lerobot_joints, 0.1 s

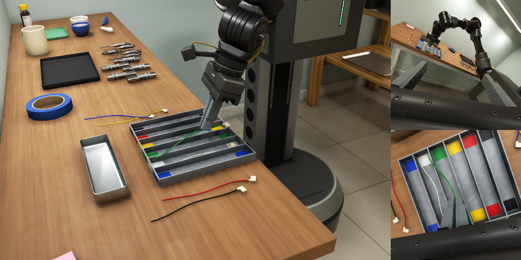R joints -37 139 20 96 -74 18 40, 479 -571 52, -5 -37 -93, -99 13 0, 2. L joints 76 27 -31 97 -64 39 -82, 486 45 269, -28 -96 -7, -90 24 36, 110. Torso joints 544. Camera 1101 -839 436, -80 31 -51, 38 92 -4
{"right_j1.pos": -37.2, "right_j2.pos": 138.7, "right_j3.pos": 19.7, "right_j4.pos": 95.6, "right_j5.pos": -74.3, "right_j6.pos": 18.2, "right_j7.pos": 40.5, "right_grip.pos": 2, "left_j1.pos": 75.5, "left_j2.pos": 27.4, "left_j3.pos": -31.0, "left_j4.pos": 96.9, "left_j5.pos": -64.3, "left_j6.pos": 39.1, "left_j7.pos": -81.6, "left_grip.pos": 100, "t1.pos": 544.0}

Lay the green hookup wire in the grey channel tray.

{"right_j1.pos": -39.1, "right_j2.pos": 138.0, "right_j3.pos": 19.9, "right_j4.pos": 96.2, "right_j5.pos": -72.8, "right_j6.pos": 16.5, "right_j7.pos": 41.8, "right_grip.pos": 5, "left_j1.pos": 75.5, "left_j2.pos": 27.4, "left_j3.pos": -31.0, "left_j4.pos": 96.9, "left_j5.pos": -64.2, "left_j6.pos": 39.1, "left_j7.pos": -81.6, "left_grip.pos": 100, "t1.pos": 544.0}
